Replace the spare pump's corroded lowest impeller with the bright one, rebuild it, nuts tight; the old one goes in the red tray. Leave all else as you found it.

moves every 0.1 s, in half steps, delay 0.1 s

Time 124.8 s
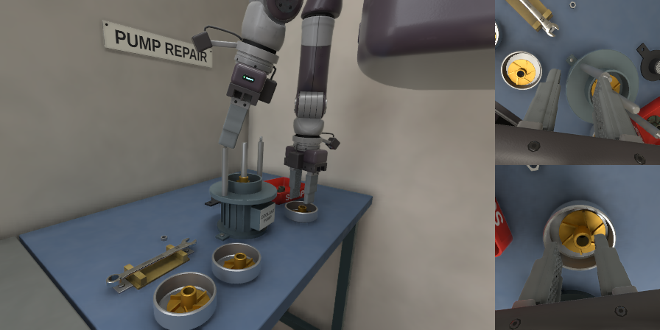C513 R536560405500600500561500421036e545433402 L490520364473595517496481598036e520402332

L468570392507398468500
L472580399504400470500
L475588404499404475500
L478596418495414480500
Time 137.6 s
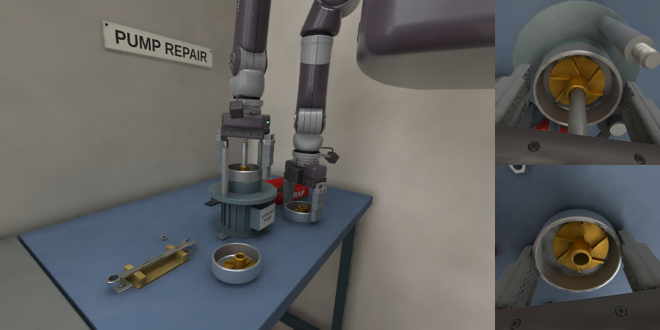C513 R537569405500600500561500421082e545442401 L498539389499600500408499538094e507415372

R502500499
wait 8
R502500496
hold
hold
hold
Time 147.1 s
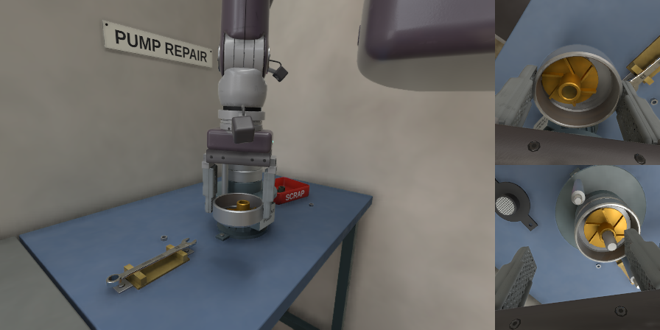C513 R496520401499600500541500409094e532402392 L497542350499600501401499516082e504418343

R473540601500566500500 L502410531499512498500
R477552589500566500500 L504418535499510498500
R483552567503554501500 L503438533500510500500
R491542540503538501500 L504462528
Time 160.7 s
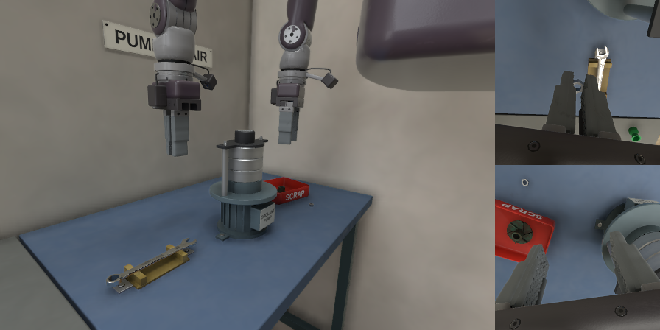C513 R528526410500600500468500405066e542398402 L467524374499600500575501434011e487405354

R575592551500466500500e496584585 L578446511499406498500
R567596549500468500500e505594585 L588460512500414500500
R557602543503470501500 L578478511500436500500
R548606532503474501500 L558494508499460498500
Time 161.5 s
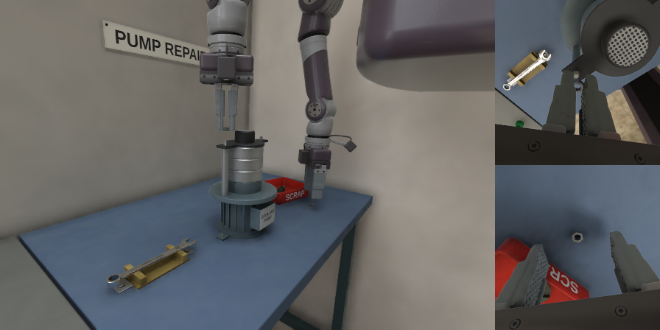C513 R548563424500600499505499400066e543435430 L489514377500600500600500506011e504392355

L502498496500500500500
R502498499
hold
hold
hold
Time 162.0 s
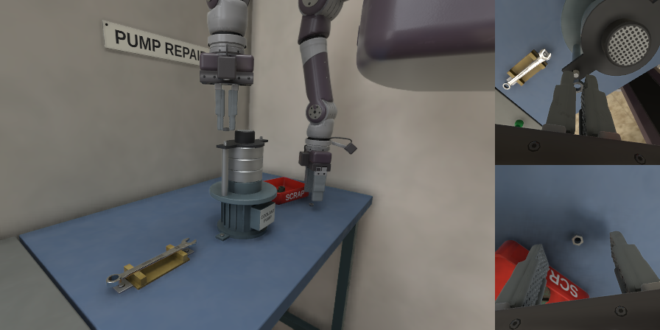C513 R549564424500600500505500400066e543437430 L489514377500600500600500507011e504392355

R499498498
R498498497
L501498497
hold
hold
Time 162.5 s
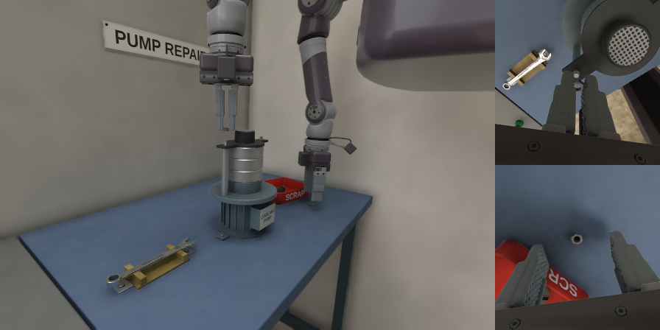C513 R548564424500600500505500400066e543437430 L489514377500600500600500507011e504392355

L499502498
L499506498
L499516498
L501522497
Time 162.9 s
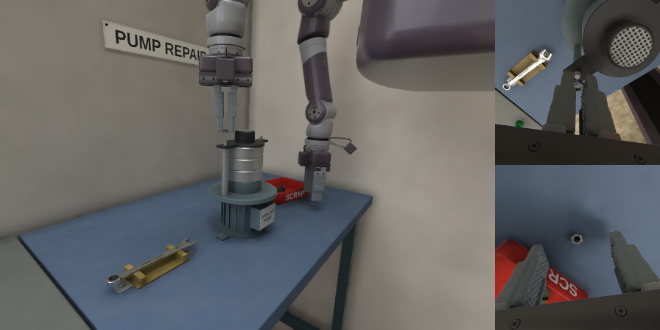C513 R548564424500600500505500400066e543437430 L488515377500600500600500507011e504393355

L501518497
L501510497
L502506499
L502506499
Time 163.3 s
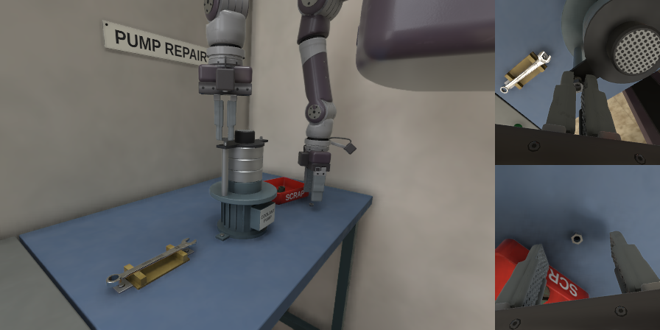C513 R548564424500600500505500400066e543437430 L488519377500600500600500507011e502396357

hold
hold
L501500497500534500500
L500500496500570500500
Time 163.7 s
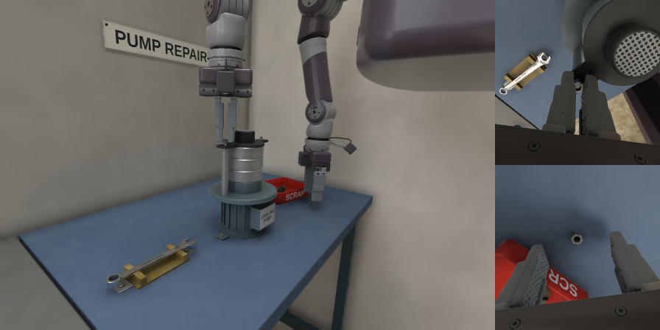C513 R548564424500600500505500400066e543437430 L489519377500600500600500504011e502397358

L500500496499596498500
L500500496499610498500
L500500496500618500500
L500500496499620498500
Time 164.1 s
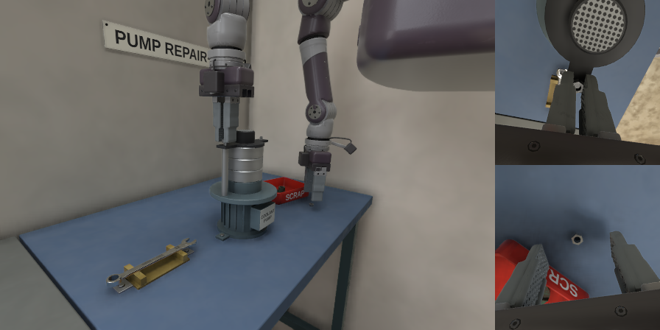C513 R548564424500600500505500400066e543437430 L489519377500600500576500435011e502397358

L498500497499620498500
L498500497499620498500
L498500497499620498500
L498500497501620497500
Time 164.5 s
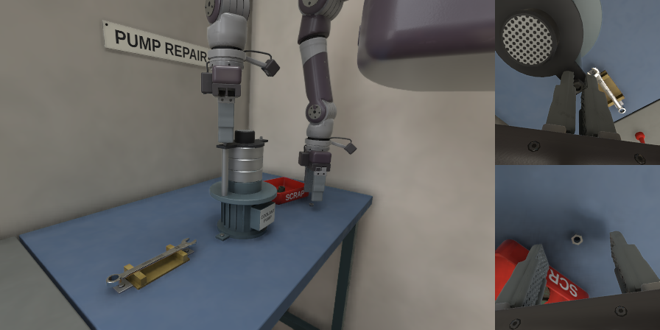C513 R548564424500600500505500400066e543437430 L489519377500600500497500400011e502397358

L496500498501622497500
L496500498500622500500
L496500498500620500500
L497500499502620499500
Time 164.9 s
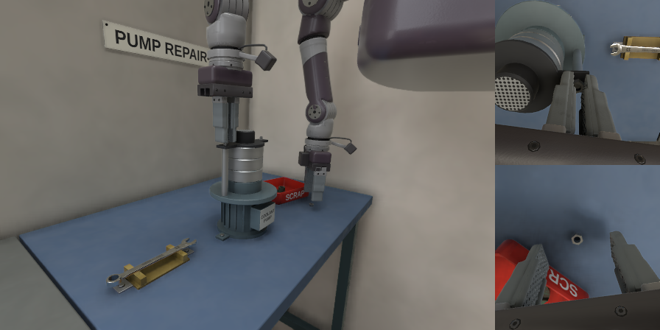C513 R548564424500600500505500400066e543437430 L489520377500600500420500440011e502397357

L497500499502620499500
L497500499502620499500
L497500499502620499500
L497500499502620499500
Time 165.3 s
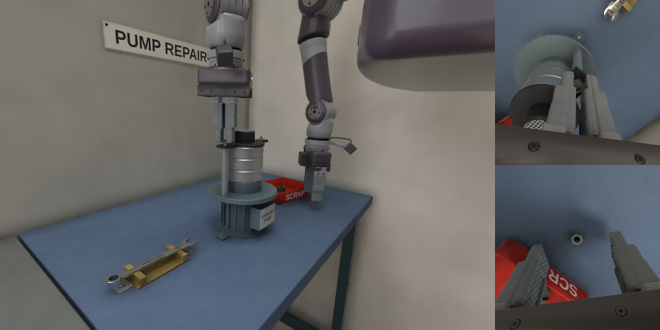C513 R548564424500600500505500400066e543437430 L488520377500600500403500525011e502397357

L498500501502620499500
L500500500502620499500
L500500500501620497500
L500500500501622497500
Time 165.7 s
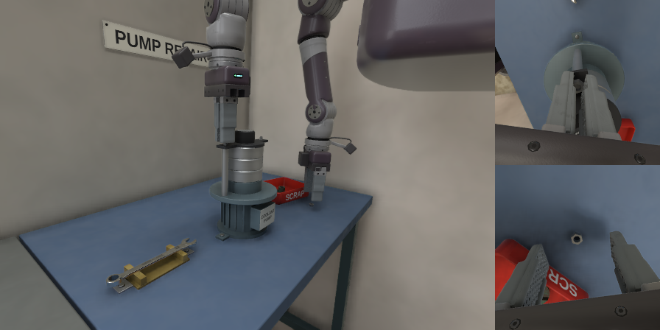C513 R548564424500600500505500400066e543437430 L488520377500600500459500591011e502397357

L500500500502620499500
L500498500502612499500
L502496499500570500500
L501494497500526500500
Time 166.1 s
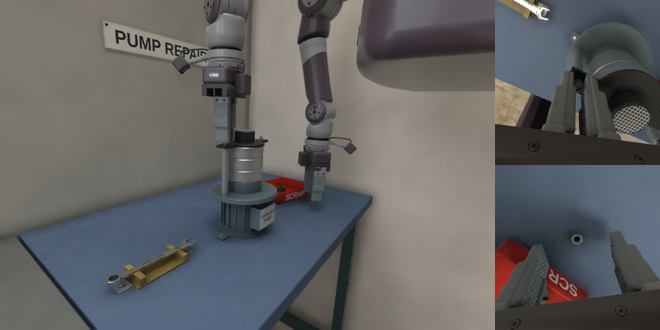C513 R548564424500600500505500400066e543437430 L488520377500600500540500592011e502397357

hold
hold
hold
L501496497499450498510
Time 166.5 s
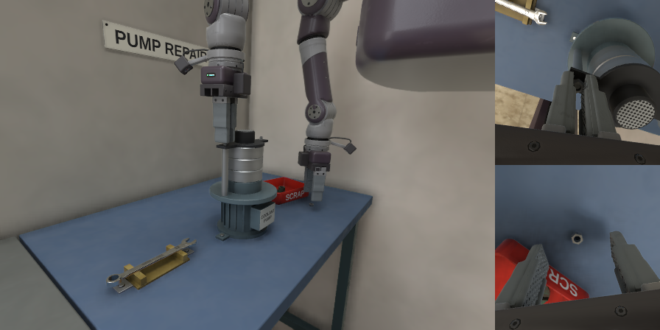C513 R548564424500600500505500400066e543437430 L488520377500600500544500590011e502397357

L501498497499402498500
L502498496500382500500
L502500496498380501500
L501500497498380501500
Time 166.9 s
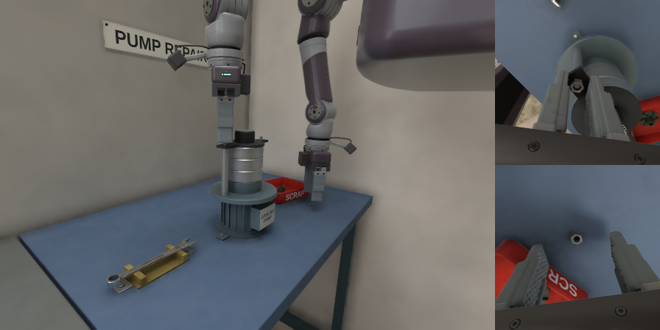C513 R548564424500600500505500400066e543437430 L488519377500600500477500597021e502397357

L502500499500380500500
L502498499500380500500
L501498497498380501500
L501498497498380501500
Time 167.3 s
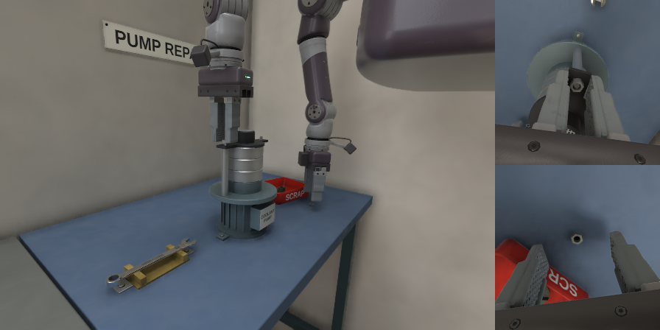C513 R548564424500600500505500400066e543437430 L488520377500600500410500543021e502397357

L502498499500380500500
L502498499500380500500
L501498497500380500500
L501498497500380500500
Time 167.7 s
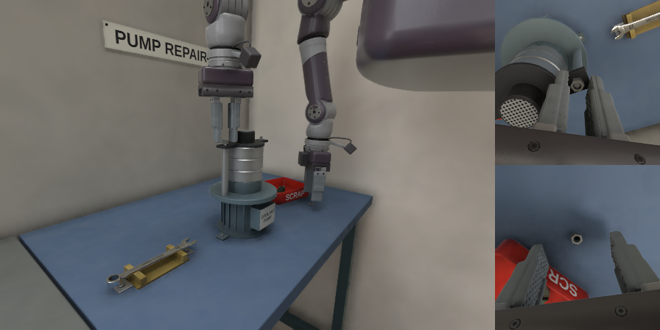C513 R548564424500600500505500400066e543437430 L488520377500600500410500456021e502397357

L501500497500380500500
L501500497498380501500
L501498497498380501500
L502498499500380500500
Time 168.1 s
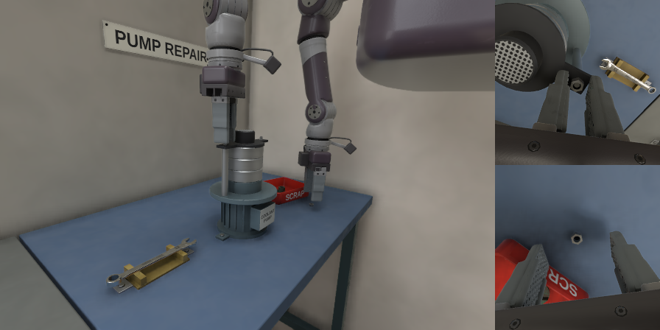C513 R548564424500600500505500400066e543437430 L488520377500600499478500402021e502397357

L502498499500380500500
L501498497500380500500
L501498497499380503500
L501500497498380501500
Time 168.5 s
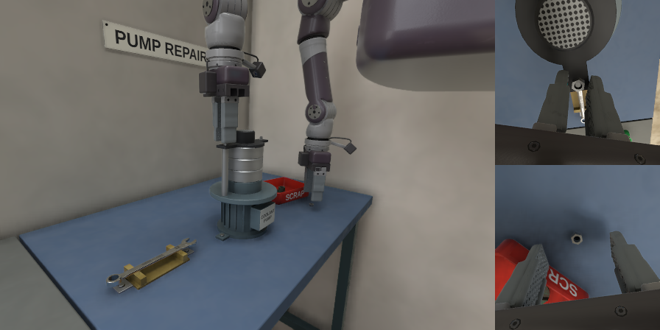C513 R548564424500600500505500400066e543437430 L488519377500600500563500422021e502397356

L502500499500380500500
L502498499500380500500
L501498497499388503500
L501498497499430503500
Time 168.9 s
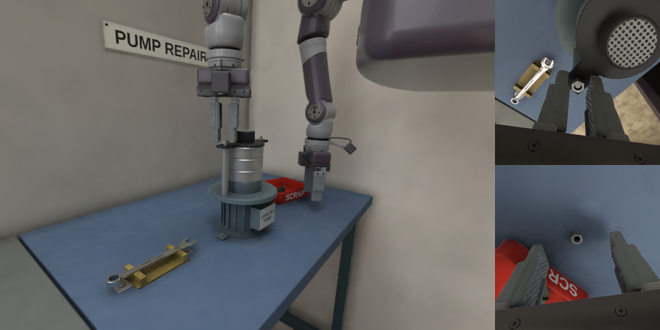C513 R548564424500600500505500400066e543437430 L488520377501600500600499500021e502397356

L502498499500474500500
hold
hold
L499498498501506502487
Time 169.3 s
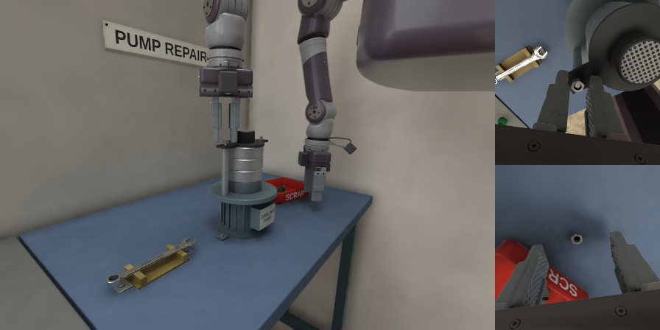C513 R548564424500600500505500400066e543437430 L488520377500600500598500521021e502397356

L501498497501520502500
L501498497502558499500
L501498497502596499500
L501498497500614500500
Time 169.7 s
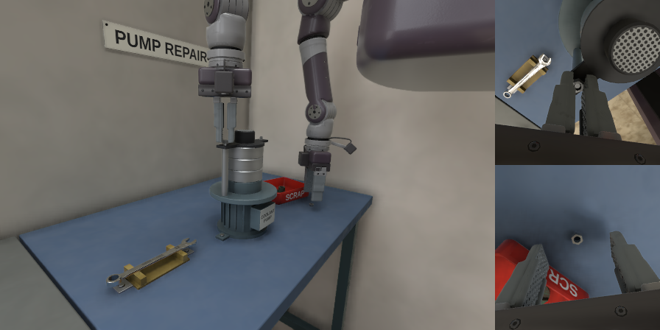C513 R548564424500600500505500400066e543437430 L489520377500600500600500491012e503397356

L501498497500620500500
L499498498502620499500
L499498498502620499500
L499498498500618500500
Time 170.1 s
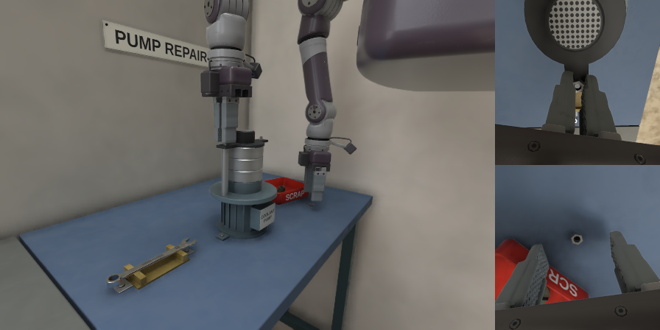C513 R548564424500600500505500400066e543437430 L489520377500600500556500417012e503397356

L499498498500618500500
L499498498500620500500
L499498498500620500500
L499498498502618499500
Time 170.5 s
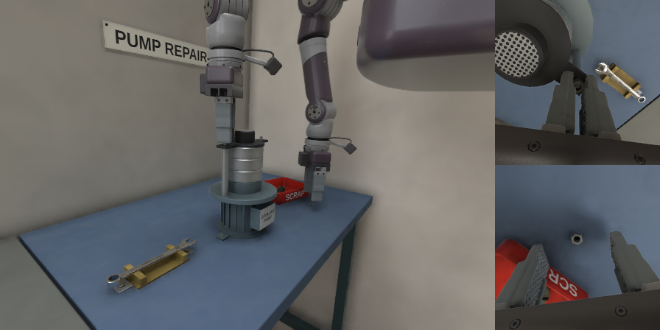C513 R548564424500600500505500400066e543437430 L489520377500600500471500404012e503398356

L499498498502618499500
L499498498500618500500
L499498498501620502500
L499498498503620501500
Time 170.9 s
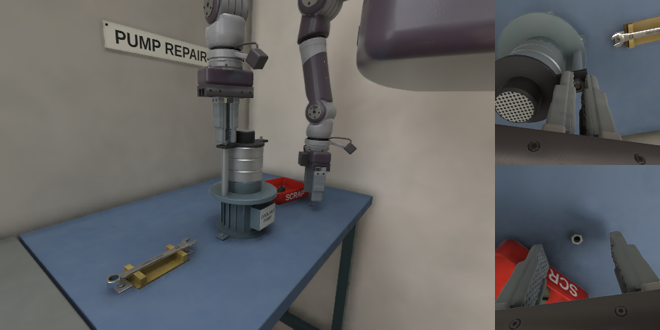C513 R548564424500600500505500400066e543437430 L489520377500600499408500462012e503398356

L499498498502618499500
L499498498502618499500
L499498498502620499500
L499498498502620499500
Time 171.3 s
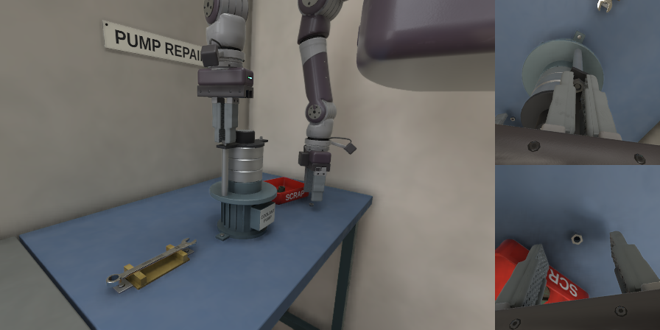C513 R548564424500600500505500400066e543437430 L488520377500600500412500548011e503398356

L499498498502618499500
L501498497502618499500
L501498497500618500500
L501498497500618500500
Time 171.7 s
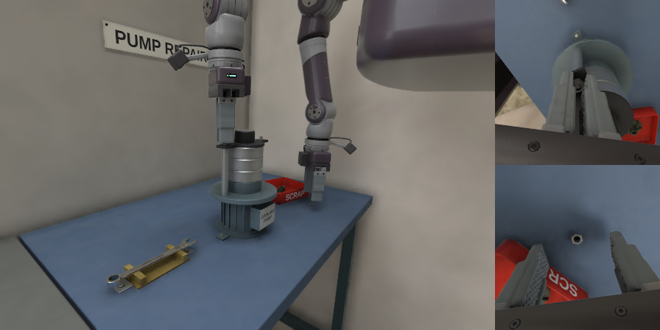C513 R548564424500600500505500400066e543437430 L488520377500600500481500598011e503398356

L501498497502610499500
L501498497502570499500
hold
L501498497500504500500
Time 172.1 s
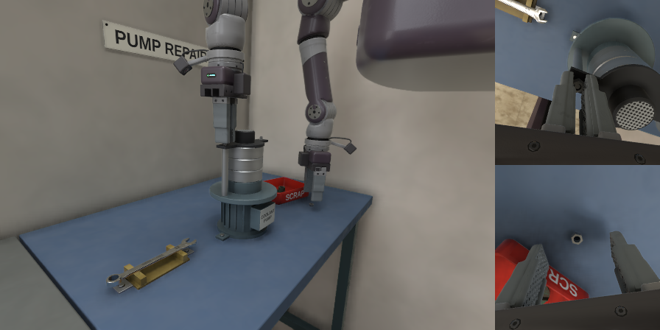C513 R548564424500600500505500400066e543437430 L488520377500600500544500590011e503398356

hold
hold
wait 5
L502498496500452500510
L502498496501402502509
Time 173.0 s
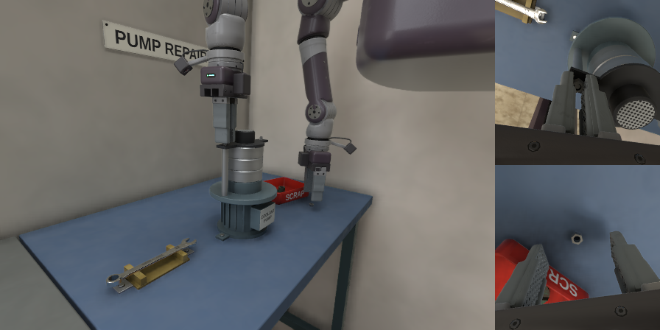C513 R548564424500600500505500400066e543437430 L488520377500600500540500592013e503398356

L501498497499382503500
L501498497498380501500
L501498497500380500500
L499498498500380500500
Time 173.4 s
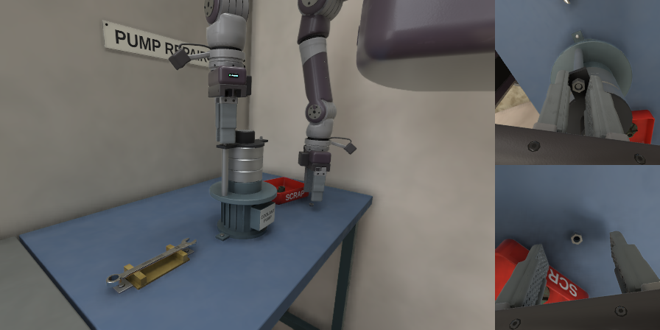C513 R548564424500600500505500400066e543437430 L489520377500600500456500590020e503398355

L502498499500380500500
L502498499500380500500
L501498497500380500500
L501498497500380500500
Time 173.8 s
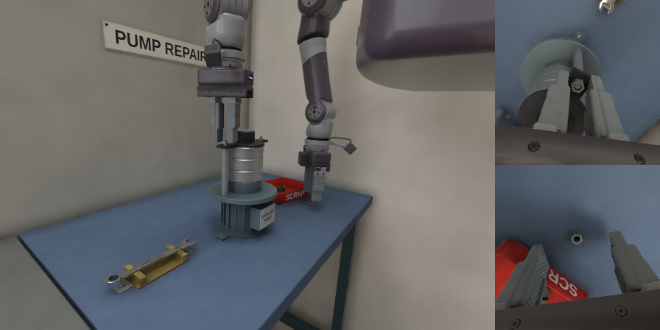C513 R548564424500600500505500400066e543437430 L489520377500600500402500522020e503398355

L502498499498380501500
L502498499498380501500
L501498497500380500500
L501498497500380500500
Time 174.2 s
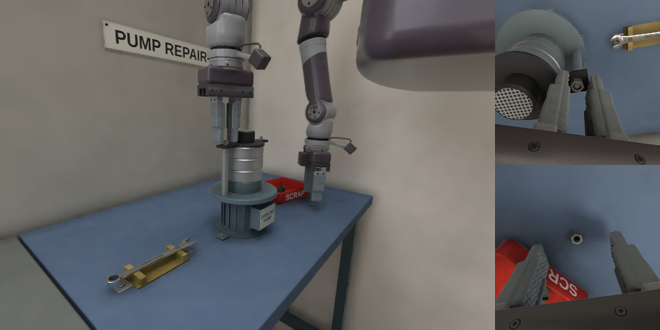C513 R548564424500600500505500400066e543437430 L489520377500600500422500437020e503398355

L501500497500380500500
L501500497500380500500
L501498497500380500500
L502498499500380500500
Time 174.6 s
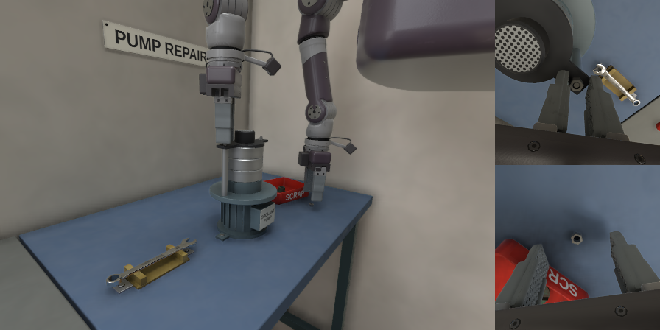C513 R548564424500600500505500400066e543437430 L488520377500600500500500400020e503398355

L502500499500380500500
L501500497498380501500
L501498497498380501500
L502498499500380500500
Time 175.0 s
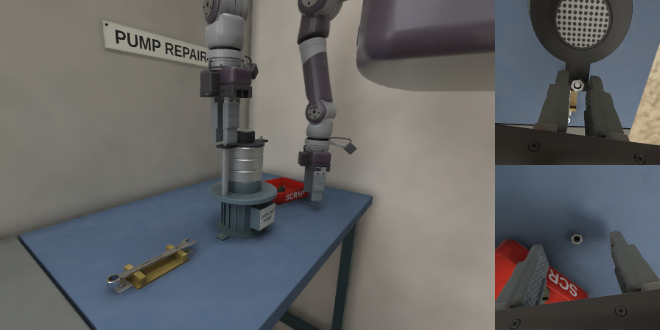C513 R548564424500600500505500400066e543437430 L488520377500600500578500438020e503398355

L502498499501380502500
L501498497499388503500
L501498497500430500500
L501498497500474500500
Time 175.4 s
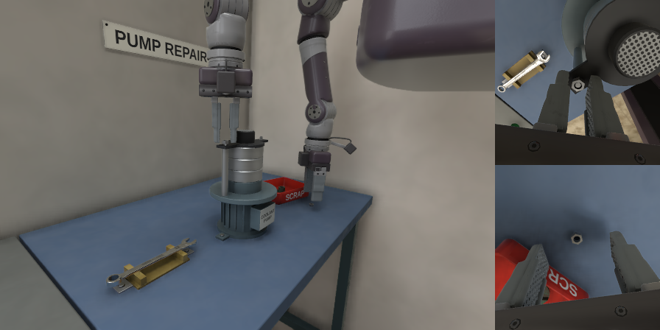C513 R548564424500600500505500400066e543437430 L488520377500600500599500516020e503398355

hold
hold
L502500499500506500488
L502500499500520500500
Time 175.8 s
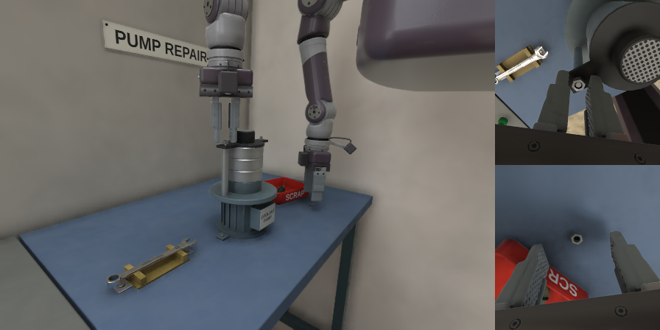C513 R548564424500600500505500400066e543437430 L488520377500600500598500520020e503398355

L502498499502558499500
L501498497502596499500
L501498497500614500500
L502498499500620500500
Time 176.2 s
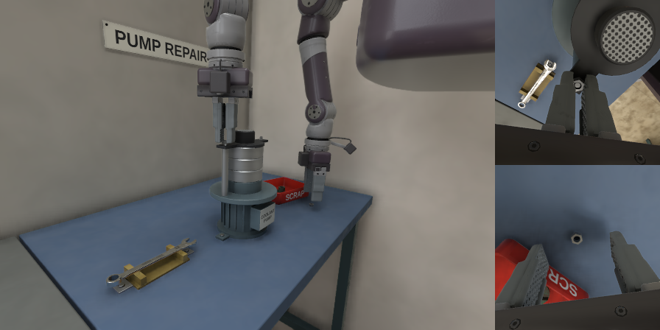C513 R548564424500600500505500400066e543437430 L488520377500600500595500470012e503398355

L502498499502620499500
L502498499502618499500
L501498497500618500500
L501498497500618500500
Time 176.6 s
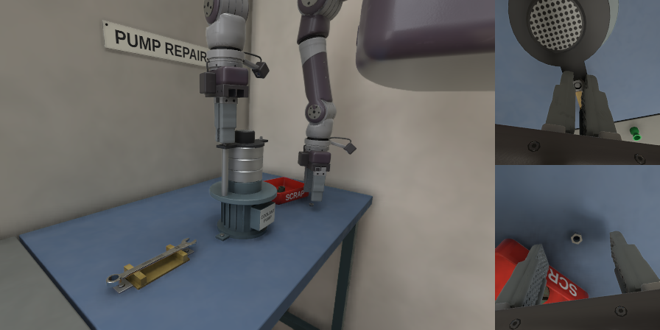C513 R548564424500600500505500400066e543437430 L488520377500600500536500407012e504398355

L502498496500618500500
L502498496500620500500
L502498496502620499500
L502498496502618499500
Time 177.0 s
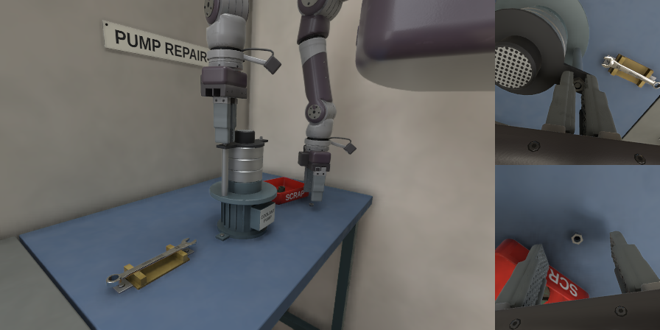C513 R548564424500600500505500400066e543437430 L488520377500600500450500413012e504398355

L502498496500618500500
L502498496500620500500
L502498496500620500500
L502498496500618500500
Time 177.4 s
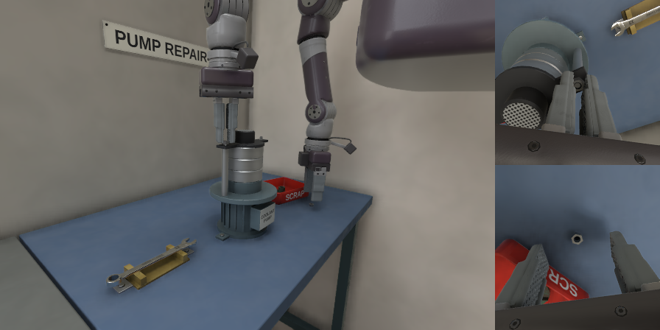C513 R548564424500600500505500400066e543437430 L489520377500600500401500484012e504398355

L500498496499618498500
L500498496499620498500
L500498496502618499500
L500498496502618499500
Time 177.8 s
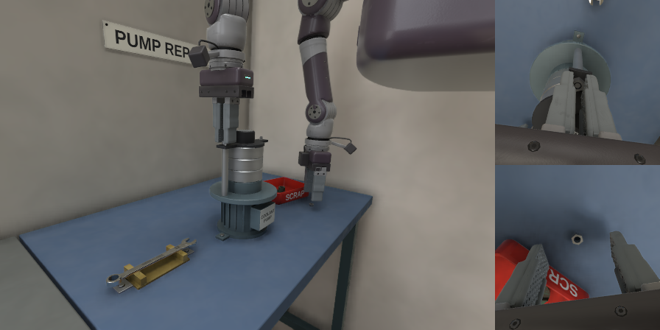C513 R548564424500600500505500400066e543437430 L489520377500600500425500566012e504398355

L500498496500618500500
L500498496500618500500
L501498497500620500500
L501498497500612500500
